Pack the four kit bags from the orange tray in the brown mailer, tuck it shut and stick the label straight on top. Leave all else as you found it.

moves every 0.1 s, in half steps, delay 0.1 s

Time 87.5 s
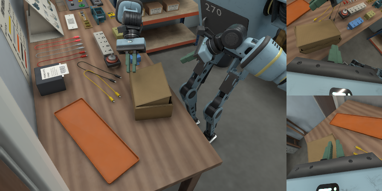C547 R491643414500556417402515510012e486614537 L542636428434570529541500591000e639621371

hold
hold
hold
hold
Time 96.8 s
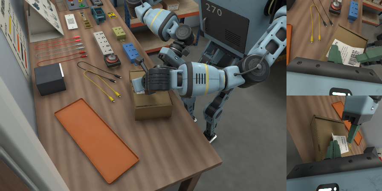C547 R519658416451560437429430490000e495615508 L498658416472571565592500539000e590620391

L499516506
L499506502
hold
hold
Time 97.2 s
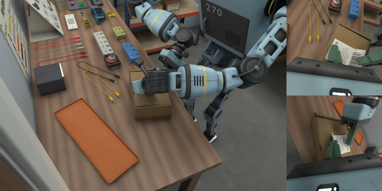C547 R519658416451560437429430490000e495615508 L498661417472571565592501539000e590621392

hold
R502500501500500500514
hold
R500500500
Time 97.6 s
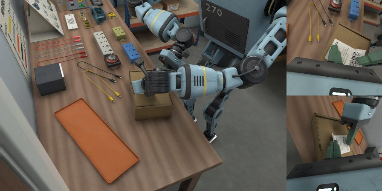C547 R519659416450560437429430490012e495615508 L498661418472571565592500539000e590621392

hold
R506500501
R533502506e509494482
R559504508e518492466 L500506500
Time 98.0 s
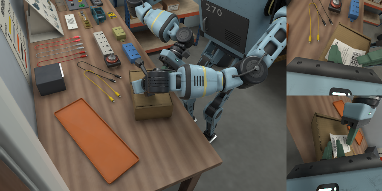C547 R521659416451560437429430490014e496615507 L498661418472571565592500539000e590621392

R570504509e524496458
R562518512e525496461
R534544513e516482470
R505558512e507474479
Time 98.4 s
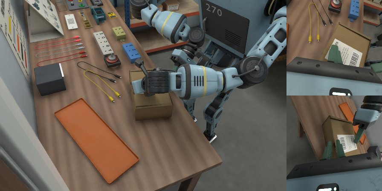C547 R534661419451559436429430490014e501612499 L498661418472571565592501539000e590621392

R487542507e497478492
R483516502501500498500e494488503 L506506501
R488504501e495494504 L525506504
L546508506
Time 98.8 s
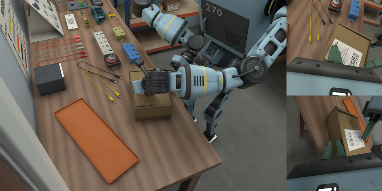C547 R532669420451560436429431490014e500609498 L498661418471571565592501540000e592622390

L556508505
L558508505
L559508508
L556506509
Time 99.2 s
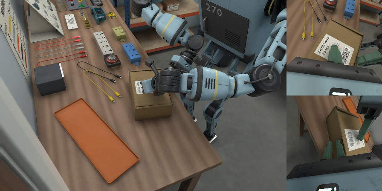C547 R532669420451560436429431490014e500609498 L509661419471570565592501540000e605626384

L556506509
L551506506
L534506504
R504496502 L516496499
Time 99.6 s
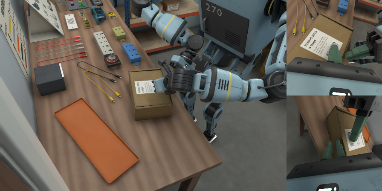C547 R532669420451560437429431490014e500609498 L520661421471570565592501540000e613628380

R524488515e506488488 L505472491
R538484522e511472474 L498452486
R527488514e510478480 L500466491
R509498505
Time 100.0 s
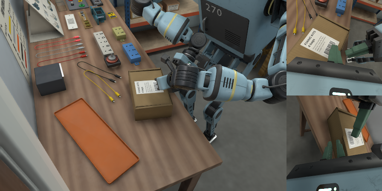C547 R537666423451560436429431490014e502606495 L521655419472571565592500540000e613625379

hold
L498502499
hold
hold
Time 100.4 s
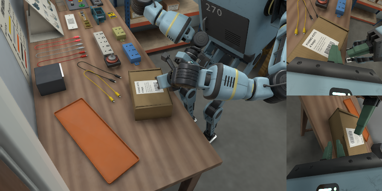C547 R537666423451560437429431490014e502606495 L521655419472571565592500539000e613625379

hold
hold
hold
hold
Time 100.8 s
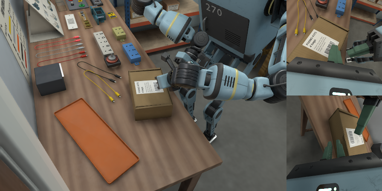C547 R537666423451560437429431490014e502606495 L521655419472571565592500539000e613625379

hold
hold
hold
hold
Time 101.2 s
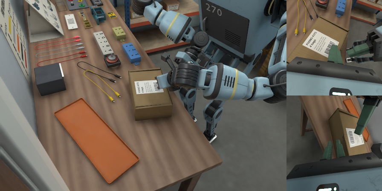C547 R537666423451560437429431490014e502606495 L521655419472571565592500539000e613625379

hold
hold
hold
hold
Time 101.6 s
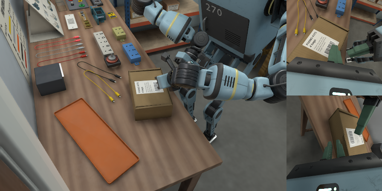C547 R537666423451560437429431490014e502606495 L521655419472571565592500539000e613625379

hold
hold
hold
R493468519498500490540 L505472464500486500540
R483436536496502478540 L510444429500472500540
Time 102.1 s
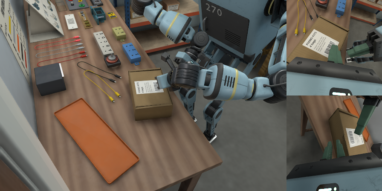C547 R537664425453561436427433490015e500604497 L521653416470571564590500543000e615624378

R478424543494502472540 L511430413500468500540
R478426543496502473531e450456573 L513434414500468500540
R478424543496502473500e456452576 L511434413500466500533
R482430538495502475500e463460575 L510440420500470500500
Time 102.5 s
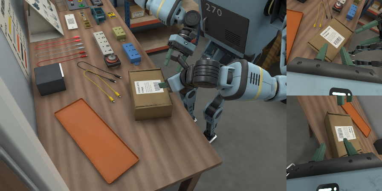C547 R532647434465567435414449494060e489595513 L523639397455571554577500564056e624617371

R488458523497502485500 L506462449500482500500
R495486509
L500502500500498500500
R499500497500500500500 L500500500
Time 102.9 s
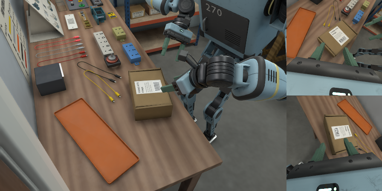C547 R531642437469569434411455495060e486592519 L524634391450571550571500570060e626614370

hold
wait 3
L499502502
hold
hold
